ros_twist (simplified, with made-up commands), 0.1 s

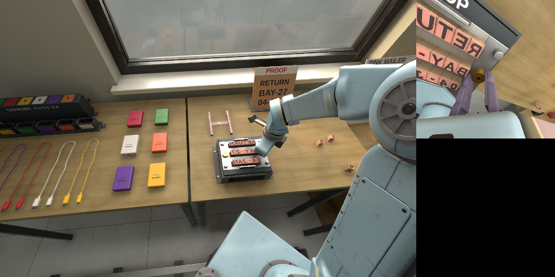R 388 267 88, 1 -1 -100, 100 -2 1, 22. Base. Camera -4 230 628, 45 35 -82, 62 -78 0

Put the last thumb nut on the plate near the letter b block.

twist: {linear: {x: 0.000, y: 0.000, z: 0.000}, angular: {x: 0.00, y: 0.00, z: 0.00}}
gripper: {position: 0.032}
cmd_vel: {linear: {x: 0.000, y: 0.000}, angular: {z: 0.00}}
